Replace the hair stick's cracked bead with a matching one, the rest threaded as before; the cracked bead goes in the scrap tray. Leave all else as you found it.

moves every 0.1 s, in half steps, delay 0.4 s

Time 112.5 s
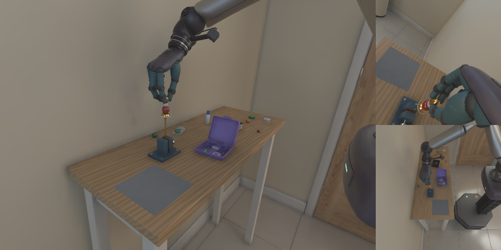C520 R486533395501600500418501443007t514535624i524557626m506557624r490541563l479539557e575440378

R502498499501596502500
R502498499501586502500i498490497m500493497r500501497l500500498e454482390
R502498499501580502500e450492391
R502498499501576502500
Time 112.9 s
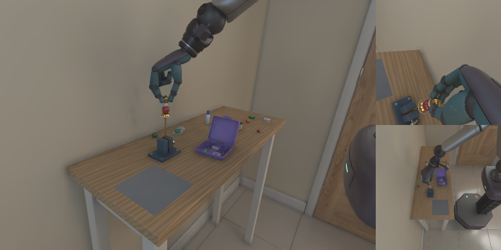C520 R486533395501600500401501512007t514535624i524558626m506558625r490541560l479540554e576429360

R502498499502576499500t504516495i498490496r500501499l500501499e436512384
R502498499502582499500
R500498500502588499500e425538377
R500498500503598500500
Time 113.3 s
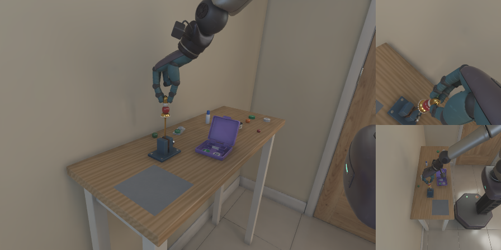C520 R486533395500600499418501557007t514536624i524558626m506558625r490542557l479540552e567427342

R500496500504612499500t504516494r499501499l500501499
R500496500503624497500
R500496500503634497500
R500496500502636499500
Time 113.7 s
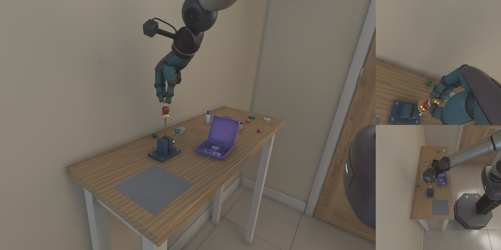C520 R486534395500600498456501590007t514535624i524558626m506558625r490542557l478541552e555432322

R502496499502638499500
R502496499502636499500
R503496500500630497500t508517495
R503496500499608498500
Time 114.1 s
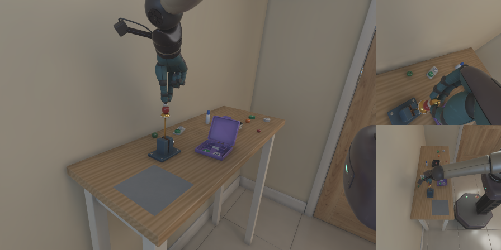C520 R486533395499600499528501596007t512535624i523557625m506558625r490543556l478542551e539448309

R504496499497570497500
Rt510516494m500491496
hold
Rt511517494
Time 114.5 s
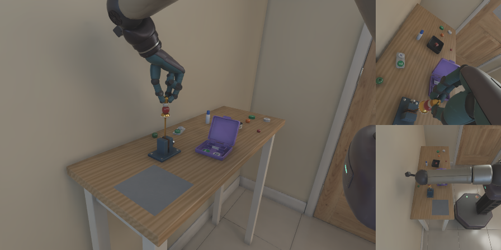C520 R485533395499600501586500552007t510536624i523556625m506559625r490543556l478542551e526463317

hold
Rt510514495i498493497m499492496
Rt504506499i499497499m499496499
Rt499499500i500501500m500501500
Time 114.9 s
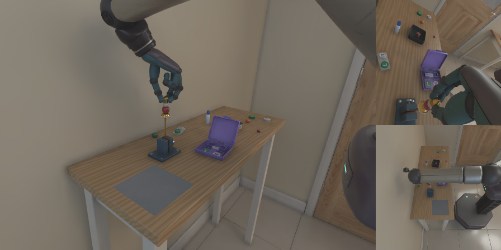C520 R486533395500600500592500539007t512536624i524556625m507559625r490543556l478542551e524466321

Rt498497500i500503500m500503500
R503496497t499496500i500505500m501505500
R502488499t501487500i501516500m500513500r500498504l500499503
R503478500t503486500i500517499m500512500r500499504
R503458500501492502500t504489500r500498507l501498506
R506442500501482502500t503496500i499504500r500500504l501499503
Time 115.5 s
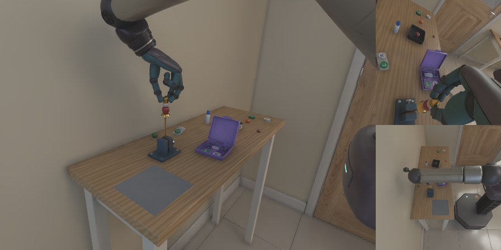C520 R486533395501600500592500538012t511533624i524559626m507561625r490543556l478542551e524466321

R510432494500462500500r500500504l500500503
R520434486500442500500r500500502l500500502
R532444479500428500500i500499500r500500502
R541456471500422500500r500500502
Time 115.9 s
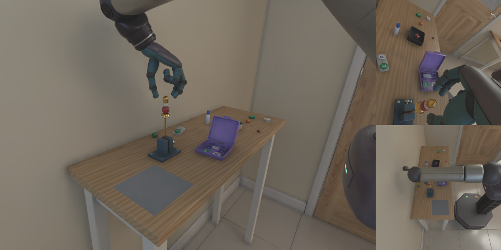C520 R486527395500600500591500542040t514519624i524576625m507574625r490541562l478540556e526463321

R548464467500420500500l501500501
R551470465500420500500r500499501
R551474465500432500500
R548478467500446500500r500499501l500499501
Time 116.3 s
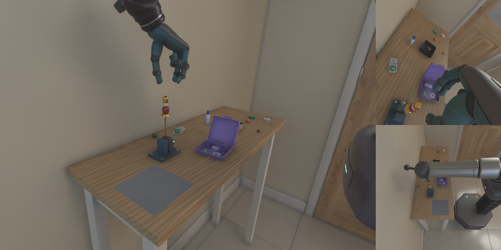C520 R490518392500600500569500572040t515520624i524575625m507574625r490541565l478540558e537450311

R533484477502466499500
hold
R507496496
R504498499500500500500
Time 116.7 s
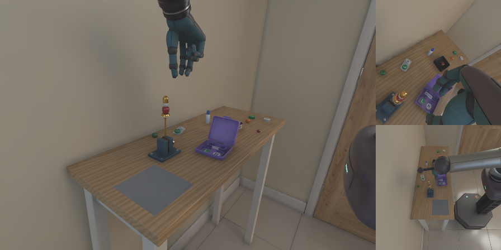C520 R498513386500600500534500594040t515520624i524574625m507574625r490540566l479540559e556436304

hold
hold
hold
hold
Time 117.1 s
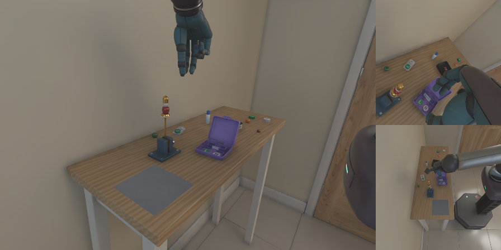C520 R499512384500600500527500596040t515520624i524574625m507574625r490540566l478539560e560433303

hold
hold
hold
hold
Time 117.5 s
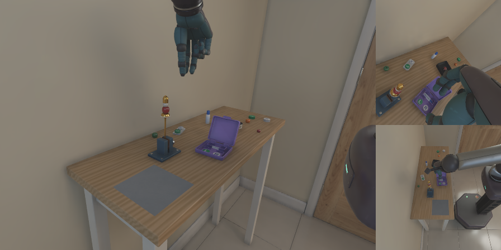C520 R500512384500600500527500596040t515520624i524574625m507574625r490540566l478539560e560433303

hold
hold
hold
hold
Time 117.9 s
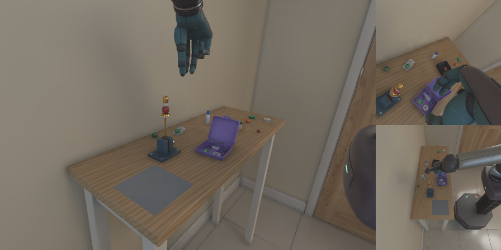C520 R500512384500600500527500596040t515520624i524574625m507574625r490540566l478539560e560433303

done
